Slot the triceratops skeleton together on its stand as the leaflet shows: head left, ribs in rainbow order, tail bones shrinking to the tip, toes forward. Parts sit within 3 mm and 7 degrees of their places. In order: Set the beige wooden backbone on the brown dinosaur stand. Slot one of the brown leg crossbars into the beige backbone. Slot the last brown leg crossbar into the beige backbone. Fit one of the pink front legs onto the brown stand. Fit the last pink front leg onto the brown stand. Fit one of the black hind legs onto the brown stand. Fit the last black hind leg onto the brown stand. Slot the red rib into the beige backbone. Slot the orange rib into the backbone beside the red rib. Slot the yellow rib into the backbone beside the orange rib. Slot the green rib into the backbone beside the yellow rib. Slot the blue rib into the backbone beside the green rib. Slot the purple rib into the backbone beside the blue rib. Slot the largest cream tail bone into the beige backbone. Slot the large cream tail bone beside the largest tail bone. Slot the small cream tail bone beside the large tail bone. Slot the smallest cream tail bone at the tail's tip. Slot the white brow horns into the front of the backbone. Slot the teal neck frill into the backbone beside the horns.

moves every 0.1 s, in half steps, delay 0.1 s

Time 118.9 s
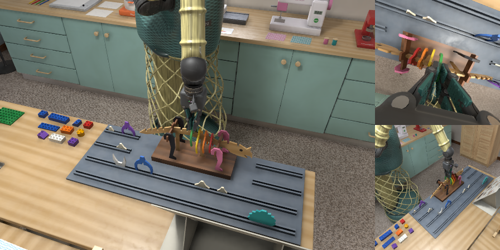C541 R505683468500600500405500530006e500521527

hold
hold
hold
R500500500500502500500
R500506500499502502500
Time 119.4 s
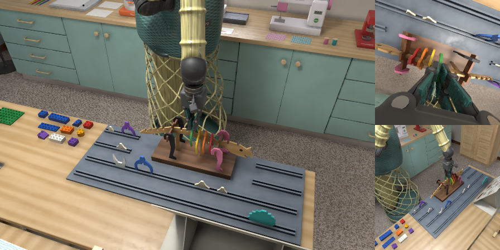C541 R505683468500600500405500530006e500521527

R500510500501502503500
R500510500
R500508500
R499508502
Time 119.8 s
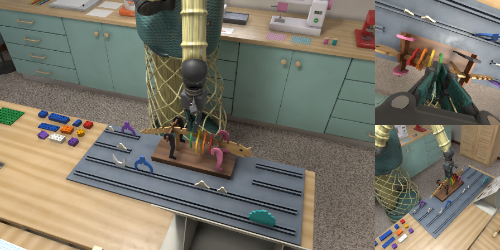C541 R505685467499600501405499531006e502523526

R499510502
R502510501
R500510500
R500508500
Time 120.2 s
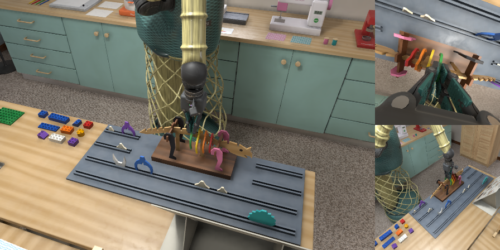C541 R505687468499600501405499531006e502524525

R500508500
R502508501
R502510501
R500510500
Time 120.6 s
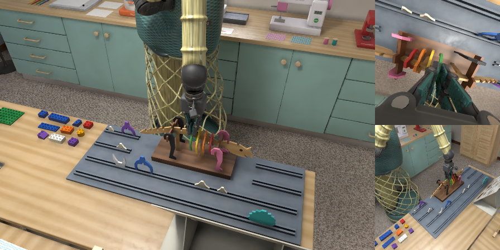C541 R505689467499600501405499531006e502525524

R499508502
hold
hold
hold
